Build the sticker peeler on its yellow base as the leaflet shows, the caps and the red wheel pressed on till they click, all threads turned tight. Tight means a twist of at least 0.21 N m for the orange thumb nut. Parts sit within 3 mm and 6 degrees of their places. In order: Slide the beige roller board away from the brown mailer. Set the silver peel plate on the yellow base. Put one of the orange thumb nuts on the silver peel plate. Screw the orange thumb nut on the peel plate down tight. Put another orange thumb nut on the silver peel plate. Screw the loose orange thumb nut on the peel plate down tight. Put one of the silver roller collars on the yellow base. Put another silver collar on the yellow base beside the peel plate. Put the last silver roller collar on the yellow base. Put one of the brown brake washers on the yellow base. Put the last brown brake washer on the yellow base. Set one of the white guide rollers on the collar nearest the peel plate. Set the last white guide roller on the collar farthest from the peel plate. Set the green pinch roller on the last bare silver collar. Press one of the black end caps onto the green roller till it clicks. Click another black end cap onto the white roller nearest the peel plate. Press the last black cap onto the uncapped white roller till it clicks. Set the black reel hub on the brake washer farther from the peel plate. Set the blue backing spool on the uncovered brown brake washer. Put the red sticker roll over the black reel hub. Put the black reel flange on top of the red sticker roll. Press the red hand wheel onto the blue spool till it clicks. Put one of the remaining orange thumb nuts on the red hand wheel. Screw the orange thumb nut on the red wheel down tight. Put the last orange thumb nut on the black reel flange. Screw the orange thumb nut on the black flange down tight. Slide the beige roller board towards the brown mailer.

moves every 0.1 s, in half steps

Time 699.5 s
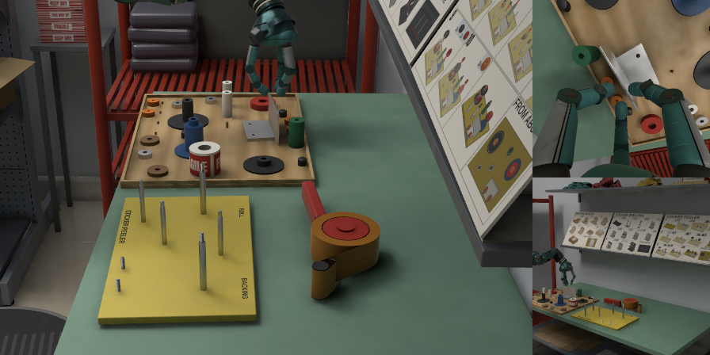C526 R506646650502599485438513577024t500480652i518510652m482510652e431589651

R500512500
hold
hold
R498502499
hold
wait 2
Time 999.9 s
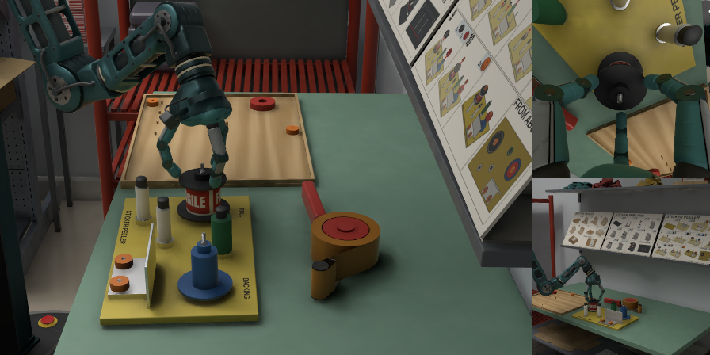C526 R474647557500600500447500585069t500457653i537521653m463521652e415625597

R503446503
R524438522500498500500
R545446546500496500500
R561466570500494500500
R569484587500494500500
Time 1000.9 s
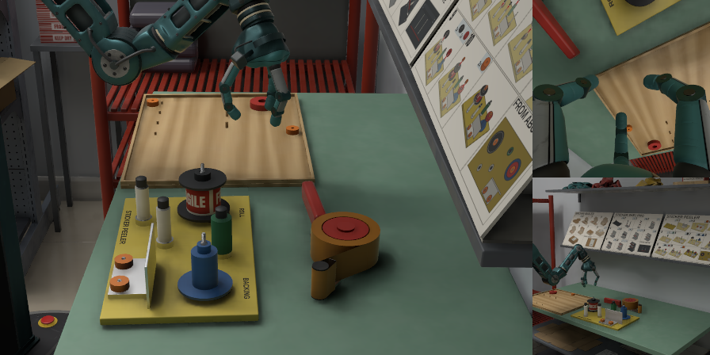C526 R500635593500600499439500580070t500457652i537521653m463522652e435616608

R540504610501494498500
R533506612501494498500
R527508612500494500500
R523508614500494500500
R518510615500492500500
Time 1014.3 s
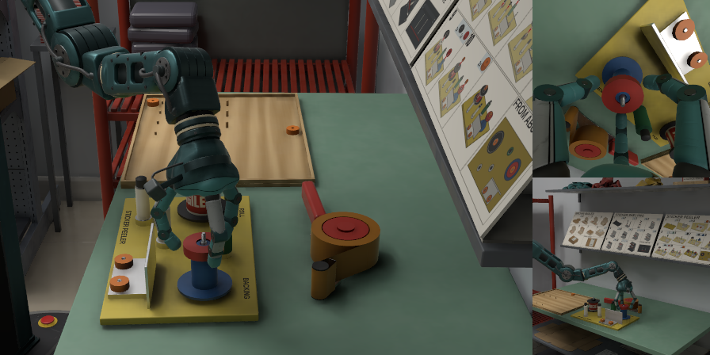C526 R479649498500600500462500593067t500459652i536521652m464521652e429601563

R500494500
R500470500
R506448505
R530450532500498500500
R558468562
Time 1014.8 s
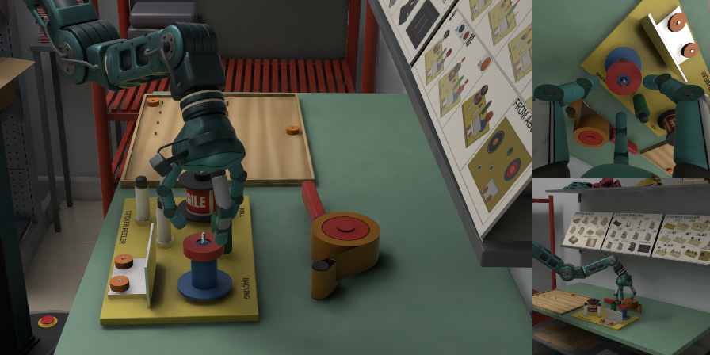C526 R483640502500600500462500592068t500458652i537521653m463521653e431600564

R573484582502496501500
R575492589
R569496592500496500500
R565496594
R560498595500496500500
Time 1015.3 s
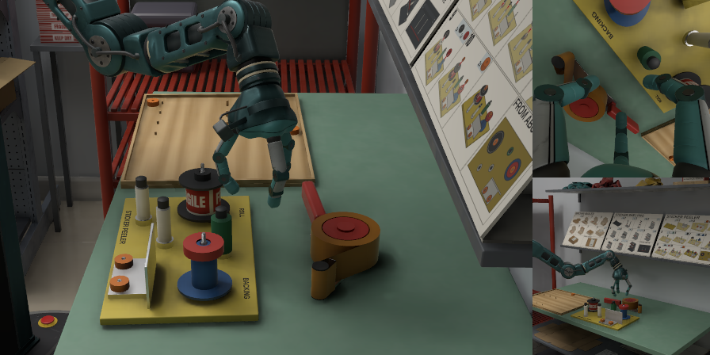C526 R501638525500600500459500591068t500458652i536521653m463521653e440600575

R559500599
R553502602502496501500
R551502603
R545502603501496498500
R541502605501496498500
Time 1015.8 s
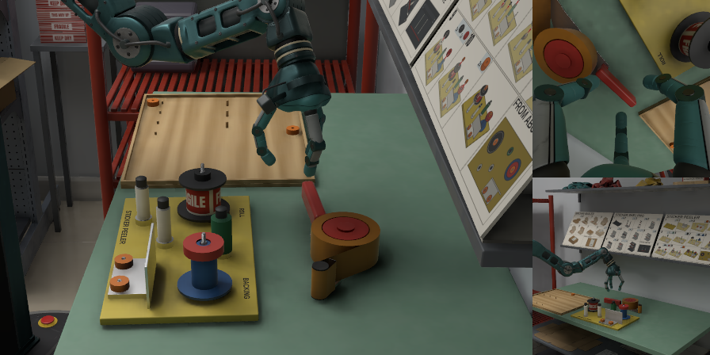C526 R514639551500600500456500590068t500458652i536521653m463521653e447601588

R534504607500496500500
R532504610500496500500
R526506611
R523506611502496501500
R519506610
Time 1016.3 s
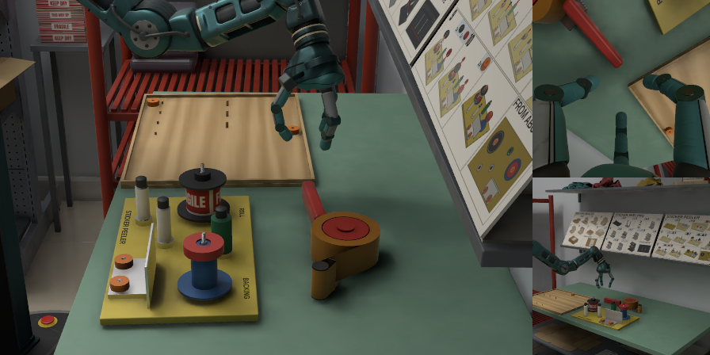C526 R522640580500600500453500588068t500458652i536521653m463521653e450601602

R513506611500496500500
R508510614
R502512615500496500500
R499514612
R495514611502496501500
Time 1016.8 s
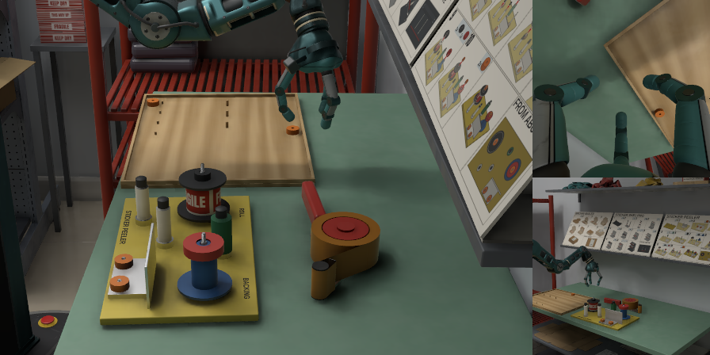C526 R523643609500600499451500587068t500458652i536521653m463521653e451601617

R489516612503496500500
R484518608501496498500
R479524609500496500500
R476530606
R471538603500496500500
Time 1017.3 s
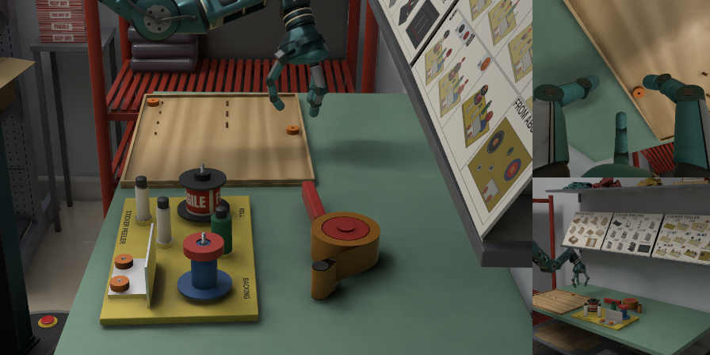C526 R519648634500600500448500586068t500458652i536521653m463521653e448602631

R473544591
R478548565
R488544537502498501500
R494528513
hold
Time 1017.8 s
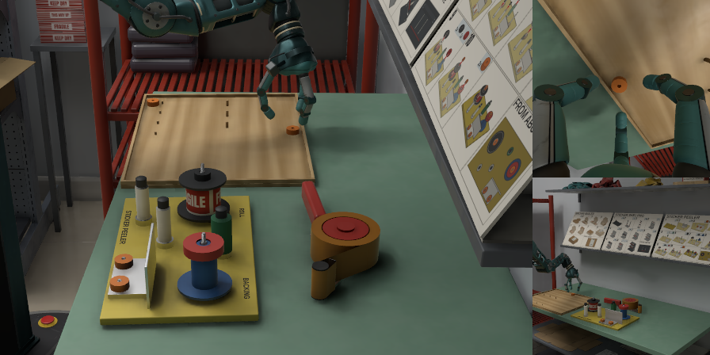C526 R515659649500600500447500585068t500458652i536521653m463521653e445603638

hold
Ri499499500m501500500
Rt500506500i494497500m505497500
Rt500511500i490494500m510494500
Rt500512500i489494500m511494500
Rt500502500i498499500m502499500
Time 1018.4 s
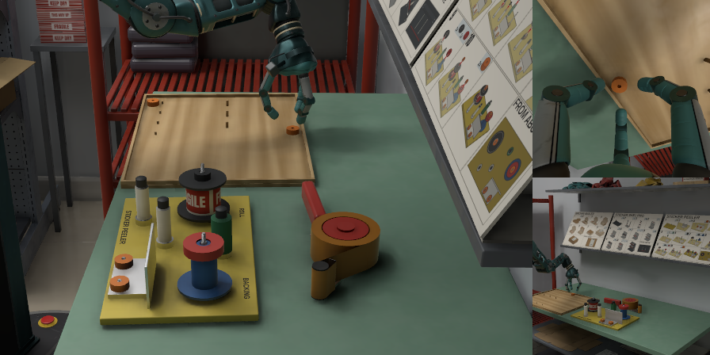C526 R515659649500600500447500585052t500466652i530517653m470518653e445603638

Rt500510497i486492495m513492495
Rt500503500i497498500m503498500
Rt500507498i491495497m509495497
Rt500517493i479488489m521488489
Rt500502500i496498499m503498499
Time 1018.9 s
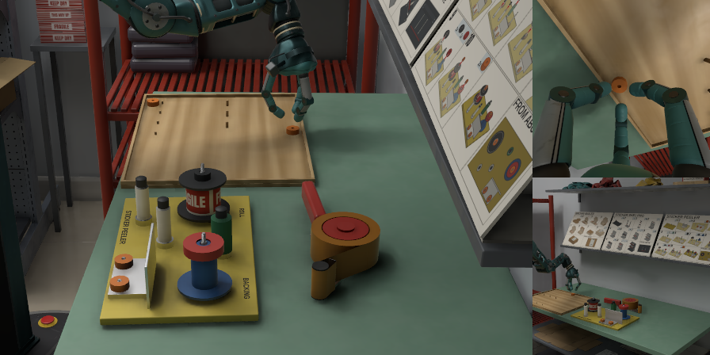C526 R515659649500600500447500584020t500479649i514508648m485509648e445603638

Rt500494503i509505504m492505504
R500510500
R502528501t500495502
R502538501
R503536500
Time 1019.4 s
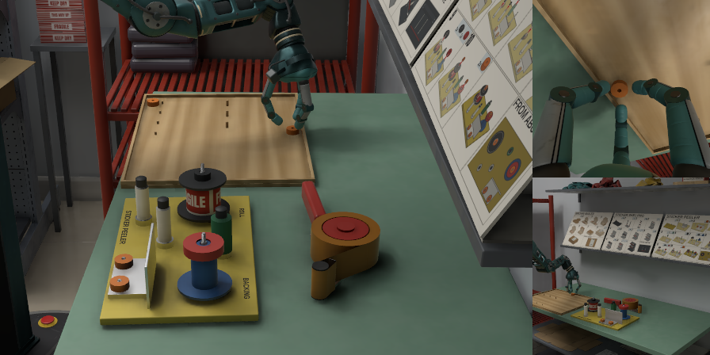C526 R515663649500600500447500585036t500473652i523513652m477513652e445602638

R501526498
hold
hold
hold
hold
Rt500505500i496498500m503498500
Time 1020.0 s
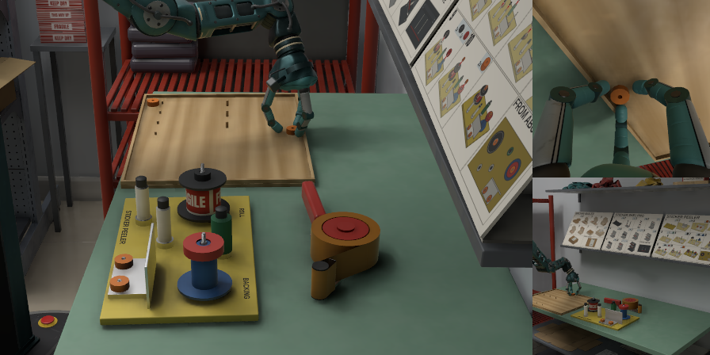C526 R515667649500600500447500585037t500473652i523513652m477513652e445602638

hold
Rt500505500i496498500m504498500
Rt500505500i496498500m504498500
Rt500505500i496498500m504498500
Rt500505500i496498500m504498500
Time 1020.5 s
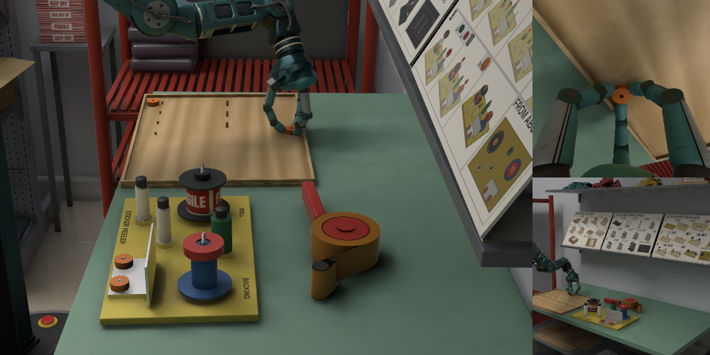C526 R515667649500600500447500585025t500481653i518510653m481511653e445602638

Rt500502499i498499499m502499499
Rt500504497i494497497m506497497
Rt500507496i491495495m509495495
Rm508495496
R501482498
R501456496i493496497
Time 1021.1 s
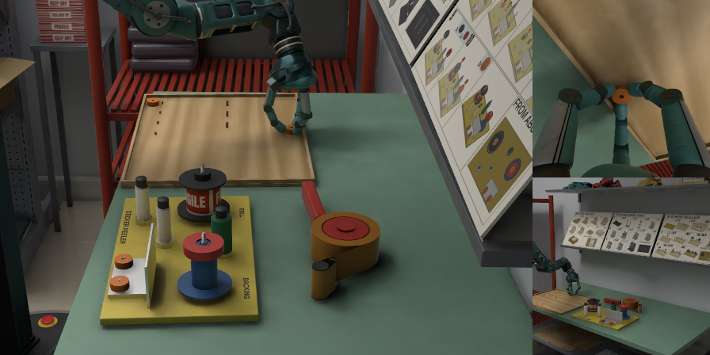C526 R515667649500600500447500584023t500481652i517510652m482510652e445602638

R509432476500502500500
R516422449500506500500t500506498
R523424424500508500500
R526438408500510500500
R525452396500510500500
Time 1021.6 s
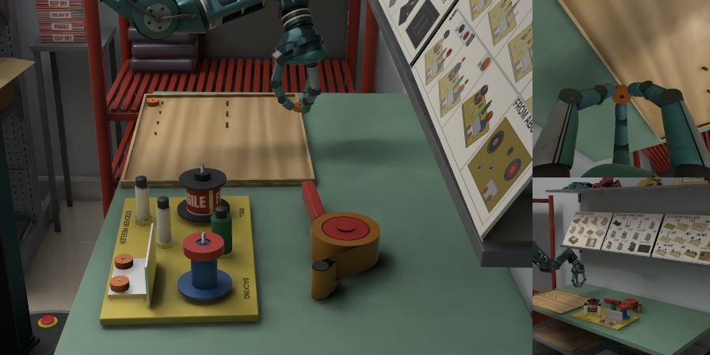C526 R518649637500600500450500587023t500481652i517510652m482510652e448602631

R523460392500510500500
R518466389500510500500
R512472389499510502500
R507476387499510502500
R504478387500510500500
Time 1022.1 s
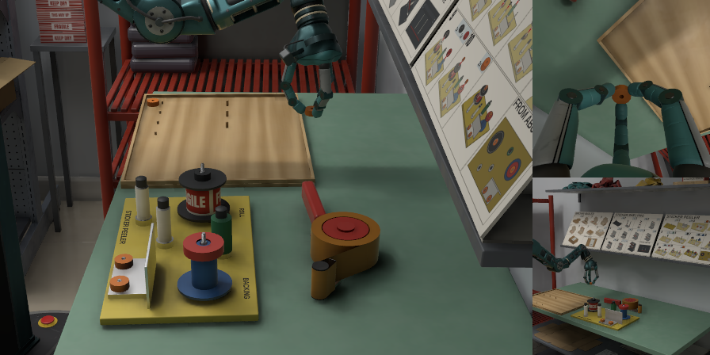C526 R523640606499600500459499591023t500481652i517510652m482510652e452599617

R499480386498510499500
R495482385498510499500
R489486386498510499500
R484488387500512500500
R478488387500512500500
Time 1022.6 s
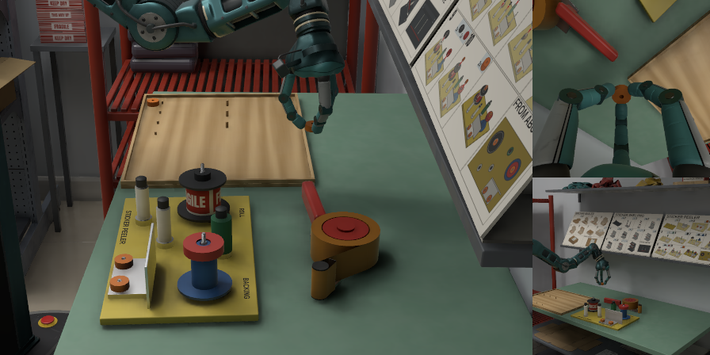C526 R521636577500600500468500595023t500481652i517510652m482510652e453598602

R474488386500510500500
R468492390498510499500
R464492391497510500500
R459494392499510502500
R456494392500510500500
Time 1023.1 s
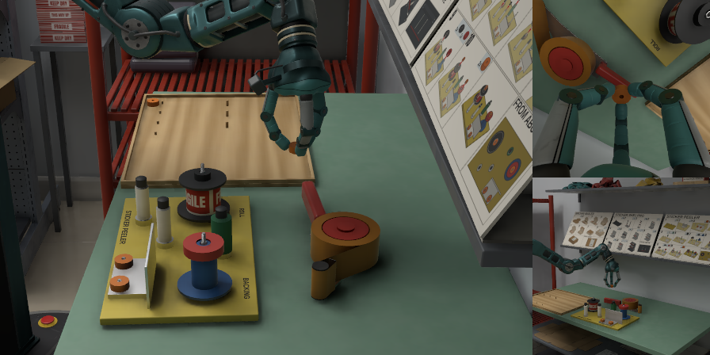C526 R512633548500600500476500597023t500481652i517510652m482510652e450597588

R452496394500510500500
R447496398498510499500
R441498401498510499500
R437500403500510500500
R435500406500510500500
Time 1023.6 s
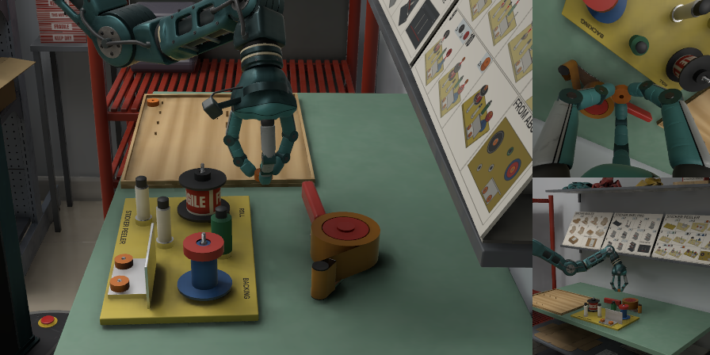C526 R498633522500600500485500599023t500481652i517510652m482510652e443597574

R429502407499510502500
R428506411499510502500
R426508414500510500500
R438518434498508499500
R461532463498506499500
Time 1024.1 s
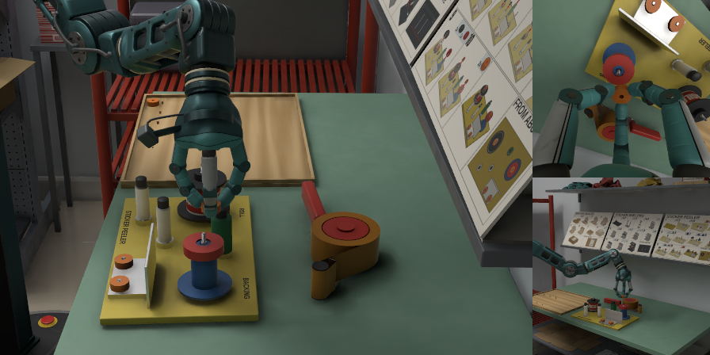C526 R480635500500600500494500600023t500481652i517510652m482510652e434596563

R483532486
R497516497
hold
hold
R500500500
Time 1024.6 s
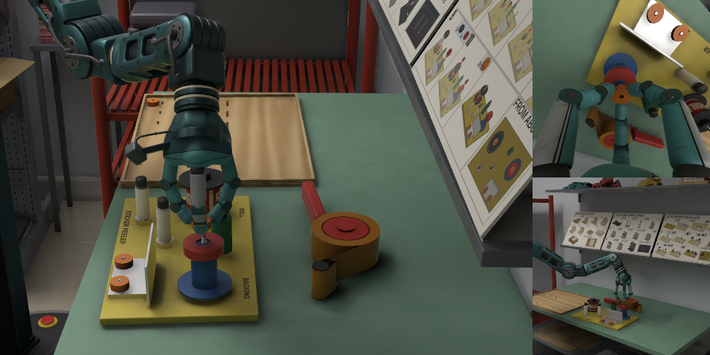C526 R478639499500600500495500600023t500481652i517510652m482510652e433598563

R501510498
R504518498
R504526498
R503524500
R500518500
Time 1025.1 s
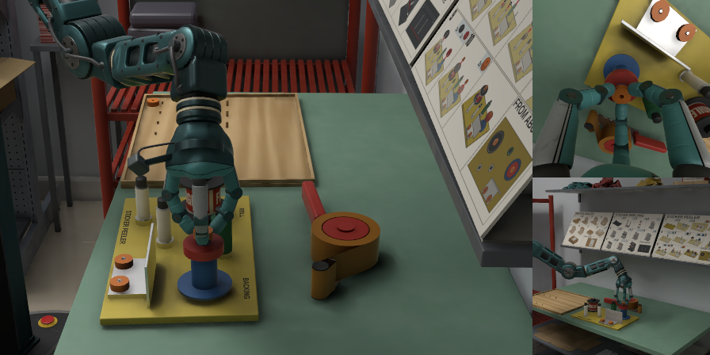C526 R479643498500600500495500600023t500481652i517510652m482510652e433598563

hold
hold
R498502499502500501500t500505498i495497498m505496498
Rt500502499i498499499m502499499
Rt500499500i501500500m499500500
